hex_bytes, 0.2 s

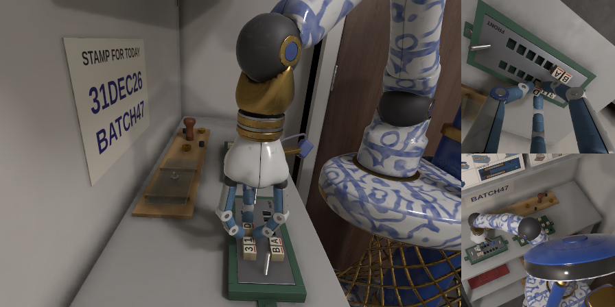R 42 258 313, -1 100 0, 1 0 -100, 17, tips 0 -17 147, 14 8 147, -14 8 147. Base. Camera 307, 2 40 91, 100 -5 0

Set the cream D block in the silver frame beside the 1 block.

7FE80383A800800800FCA800800800800800800800800800800800800
